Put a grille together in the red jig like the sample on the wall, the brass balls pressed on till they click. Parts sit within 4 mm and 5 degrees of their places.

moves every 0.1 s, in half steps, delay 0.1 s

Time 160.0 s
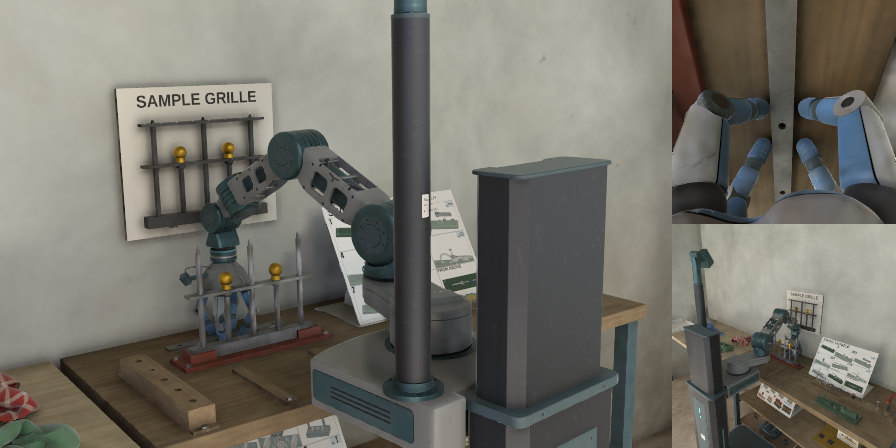C511 R436643700500600500514500599050t500466657i534500658m500535658r466500658e482540659

hold
Rt500505500i495500500m500495500r505500500
hold
Rt500505500i495500500m500494500r505500500
Rt500499500i494500500m500494500r505500500
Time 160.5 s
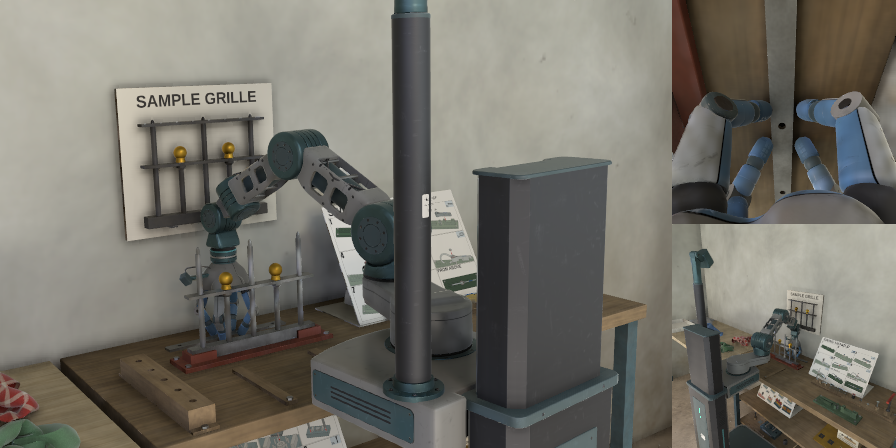C511 R436643700500600500514500599043t500470657i531500658m500531658r469500658e482540659

R500506500t500499500i495500500m500494500r505500500
Ri495500500m500494500r501500500
Ri495500500m500494500
Ri494500500m500499500
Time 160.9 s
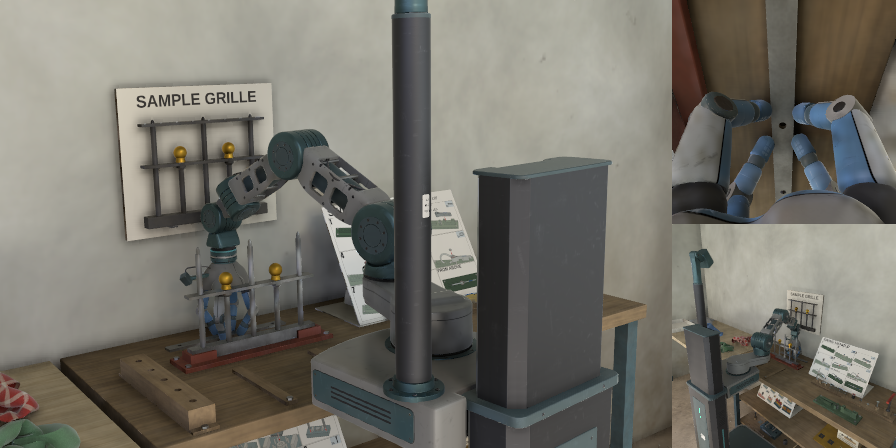C511 R436643700500600500514500599037t500469658i525500658m500525658r470500658e482540659

Ri494500500
Rt500505498i493500497m500492497r509500497
Rt500506498m500491496r511500496
hold
Ri494500497m500494497r508500497
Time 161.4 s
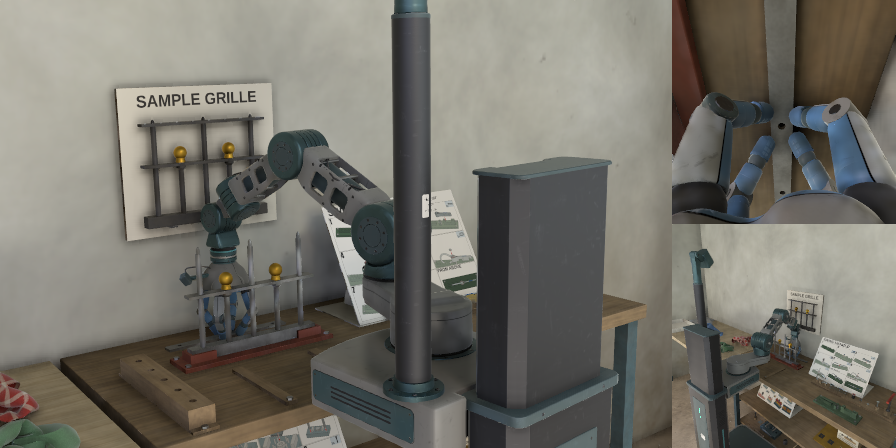C511 R436643700500600500514500599029t500472656i521500657m500520656r473500657e482540659

R499504498t500503499i494500497m500494498r507500498
R499502498t500503499i493500497m500492497r509500497
R500500500t500504499i492500497m500491497r510500497
R500498500i491500496m500490496r511500496
R500496500t500505498i490500495m500489495r512500495
R499486498t500506497i489500494m500488494r513500494
R500474497t500507497i487500494m500487493r515500494
